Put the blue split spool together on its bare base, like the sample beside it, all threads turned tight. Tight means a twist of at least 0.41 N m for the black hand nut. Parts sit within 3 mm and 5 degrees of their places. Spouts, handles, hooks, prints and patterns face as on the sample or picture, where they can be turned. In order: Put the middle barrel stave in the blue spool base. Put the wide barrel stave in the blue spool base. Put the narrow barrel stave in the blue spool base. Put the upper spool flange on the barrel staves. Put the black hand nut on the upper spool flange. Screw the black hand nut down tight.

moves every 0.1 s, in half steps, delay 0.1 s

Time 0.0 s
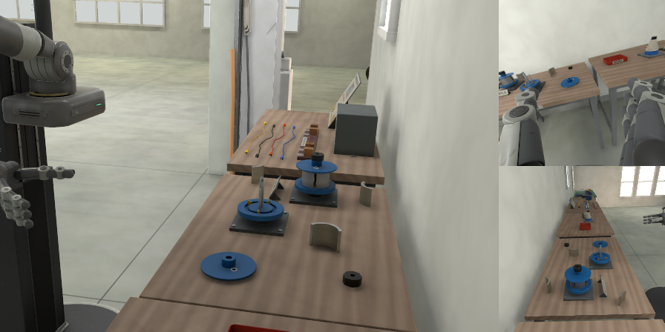C518 R375620556596515475472526408152t500408676i530590678m500590678r470590678e326513563

hold
B504500504
B513500514
B525501527
B537501540
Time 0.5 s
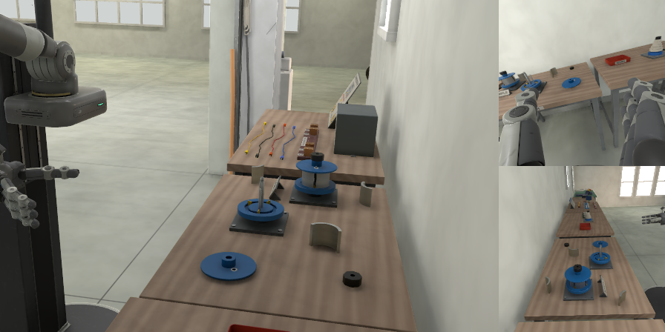C518 R381620557596514478475526407152t500408676i530590678m500590678r470590678e330513562

R508500499 B547502549
R504500502 B554503558
B559503564
B562504565
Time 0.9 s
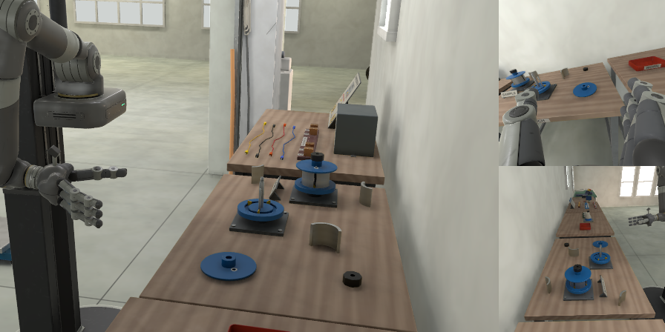C518 R418620562599515494490526404152t500408676i530590678m500590678r470590678e364513559

B562504566
B559504562
B554503556
B546502548
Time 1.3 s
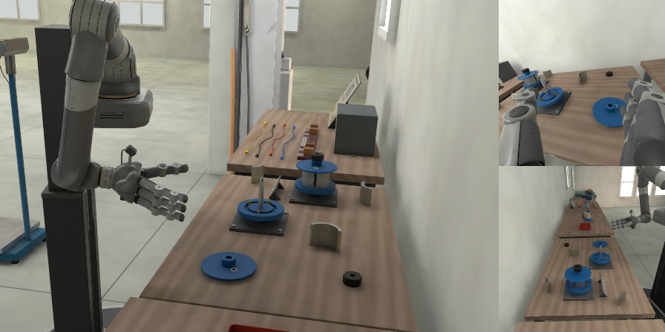C518 R462620576598515514510526404152t500408676i530590678m500590678r470590678e409513563

B536502538
B525501527
B513501512
R494500497
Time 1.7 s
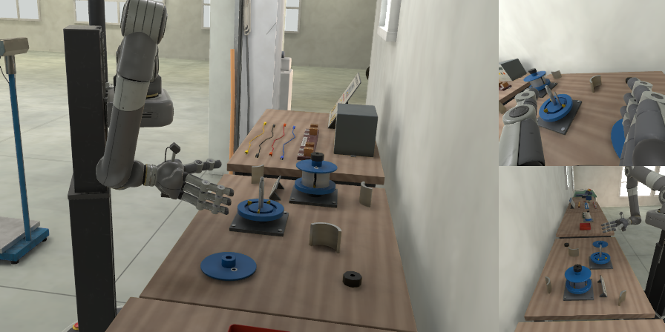C518 R484620588596515524520526406152t500408676i530590678m500590678r470590678e437513570

hold
hold
hold
hold
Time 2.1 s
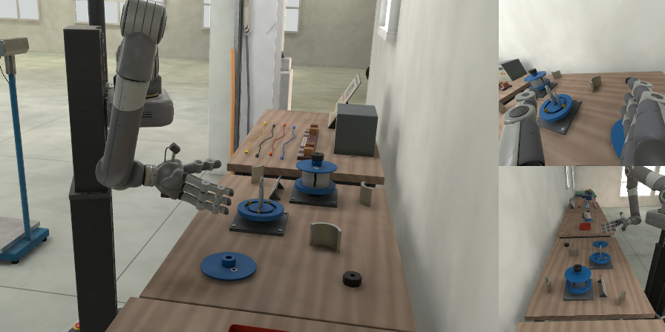C518 R483620587596515524520526406152t500408676i530590678m500590678r470590678e437513570

R500498500
hold
hold
hold
B500500500
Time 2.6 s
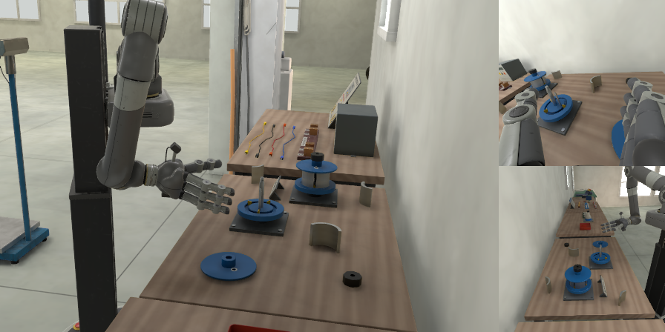C518 R483620587596515524520526406152t500408676i530590678m500590678r470590678e438513570

Ri500503499r500503499
Ri500512494r500512494
Ri500520490r500520490
Ri500528483r500528483
Ri500522485r500522485
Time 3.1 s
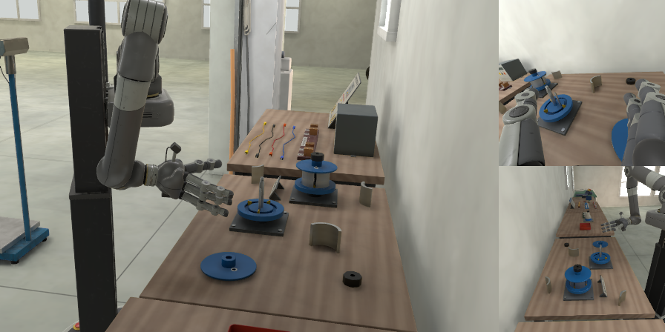C518 R483620587596515524520526406152t500408676i530606671m500590678r470606671e438513570

hold
Ri500506495r500506495
Ri500503497r500503497
Rt500501500m500499500
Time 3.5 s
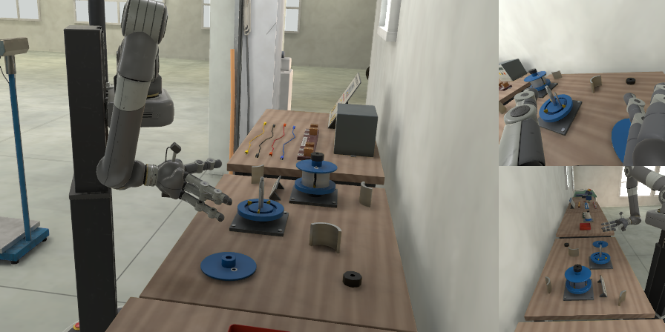C518 R483620587596515524520526406152t500407676i530624658m500590678r470624658e438513570

R512498503496500500500t500509500m500491500
R529496506490500499500t500512500m500488500
R553494512484502499500t500511499m500489499
R578492515476502500500t500509499m500490499
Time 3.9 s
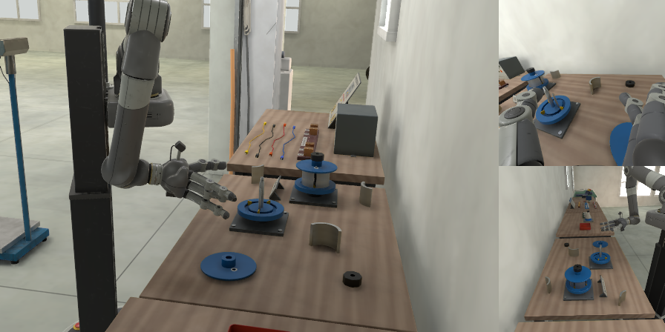C518 R488619588596516523520521404139t500417676i530621660m500579679r470621660e440512571

R594488522468502501500t500507500m500489500e570468542
R603486529462502501500t500507500m500488500e579460556
R607486535458502506500t500507500m500488500e580452569
R606484537456502508500t500507500m500488500e579446582
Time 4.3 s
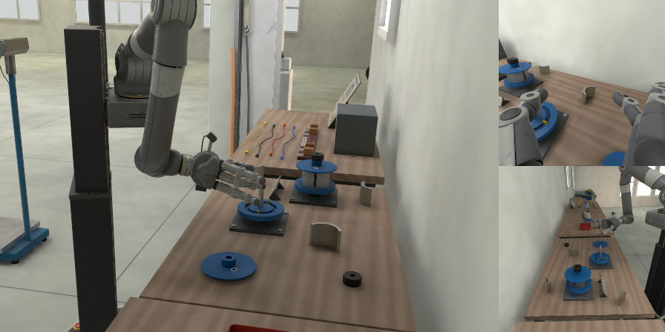C518 R509617593596522517519496402116t500426676i530621660m500566678r470621660e454505580

R604484537453504512500t500508500m500488500
R599486536449504516500t500508499m500488500
R591484534449504516500t500509499m500488500
R583484531449506518500t500509500m500488500
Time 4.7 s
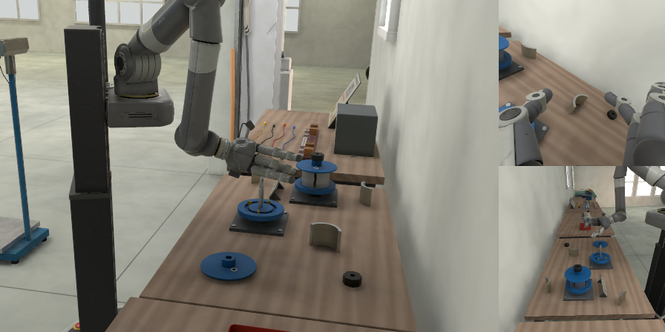C518 R532614600593535506519462409093t500435676i530621660m500551678r470621660e470493600

R575486530450506520500t500509500m500488500
R569488534452504520500t500510500m500488500
R563490537454506520500t500510500m500488500
R556490539456506520500t500511500m500488500
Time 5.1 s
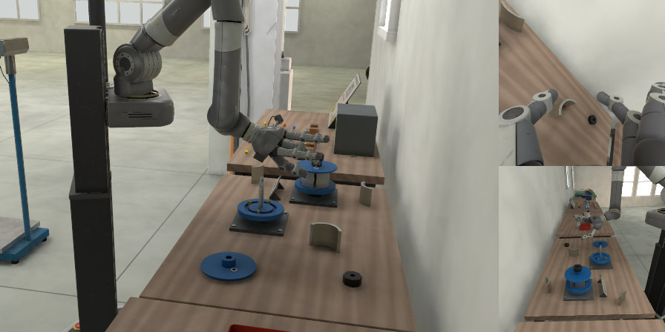C518 R548611607588547488525435428068t500445676i530621660m500537678r470621660e479482626

R548490546458504522500t500512500m500495500
R542490551460504521500t500512500m500495500
R539490559463504519500t500512500
R534492567467500519500t500512500
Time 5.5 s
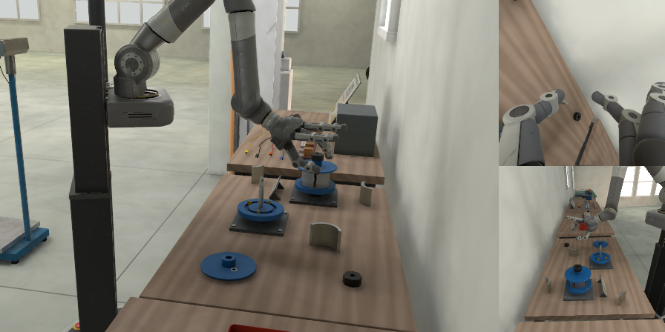C518 R558610617579553470535420451046t500458676i530621660m500528678r470621660e482478651

R531492576470498521500t500512500
R527490584472496522500t500506498i500502498m500489497r500502498
R528492594474492524500t500503500i500504496m500499500r500504496
R535492599478486526500t500506499i500503497m500493498r500503497
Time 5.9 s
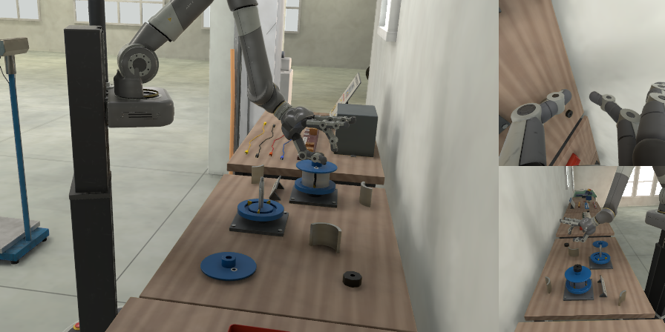C518 R565608635572558461550418470029t500469675i530620661m500521677r470620661e479477674

R545492599482480526500t500514496i500500499m500484494r500500499
R560494589490476525500t500501500i500505496m500504501r500505496
R573496576498474524500i500505496m500510503r500505496
R579494561506474520500i500508493r500508493
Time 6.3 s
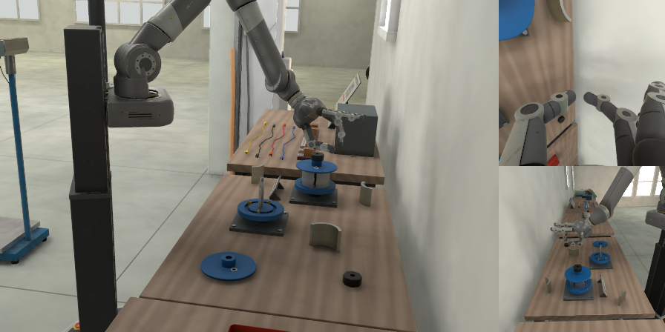C518 R576607656565567465568428488018t500476674i530619662m500517676r470619662e475480692

R576496550511478517500i500504496r500504496
R572498540515482517500t500499501
R570498540521484514500e534534497
R565500537525486516500
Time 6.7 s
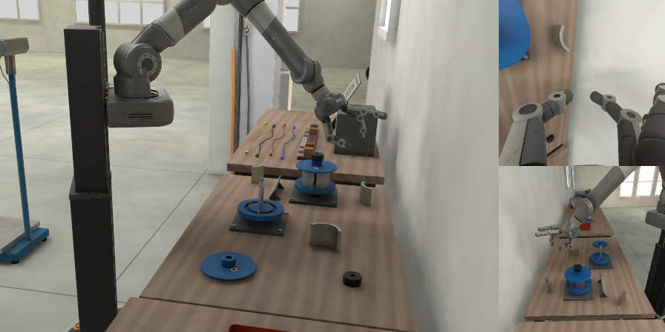C518 R593607668560578482578438493031t500472676i530624657m500526678r470624657e478488701

R559500533528486518500
R551500534530488518500
R545498534532490519500
R537500533532492521500
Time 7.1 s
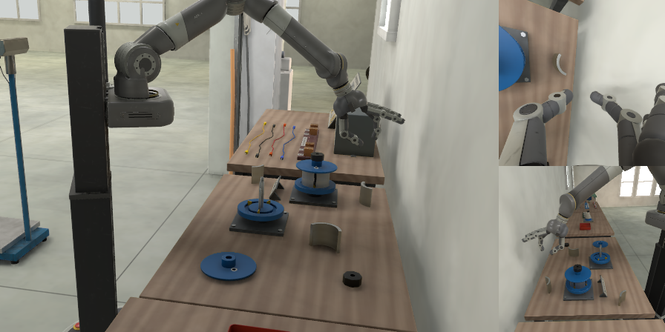C518 R605607677549587505587452490031t500472676i530625657m500526678r470625657e487496696

R528502528532494523500
R518502525532494525500
R510500519532496527500
R501502514530498528500
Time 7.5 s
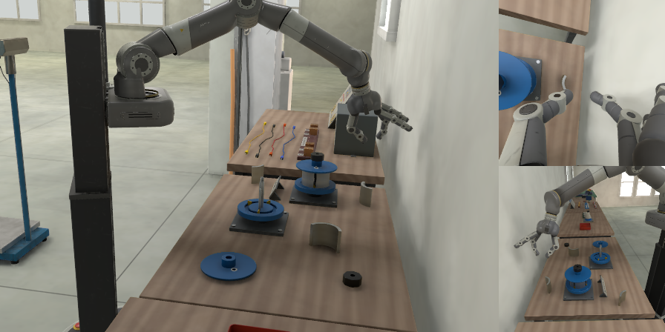C518 R610607685531591527595472486031t500472676i530625657m500526678r470625657e498505685

R497504508526500528500
R494502503520500522500
R494502501515500515500
R496500498509502507500
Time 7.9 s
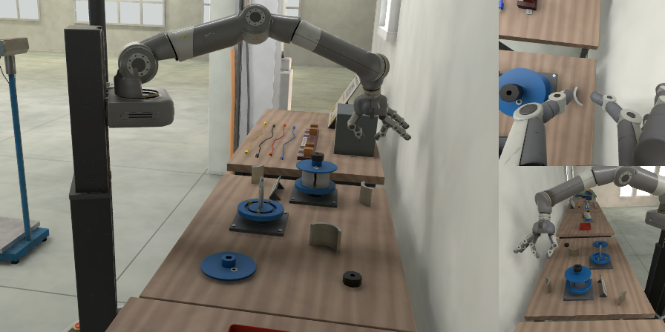C518 R609607688514589543598492483031t500472676i530625657m500526678r470625657e505517674

hold
hold
hold
R500504500
R500512500e502516500
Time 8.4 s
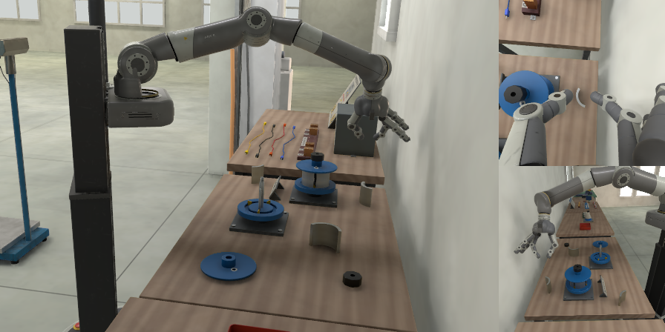C518 R609607688513588545598494482031t500472676i530625657m500526678r470625657e506519672

R500524500e502530500
R500536500e500540500
R500544500e502546500
R500554500e502552500
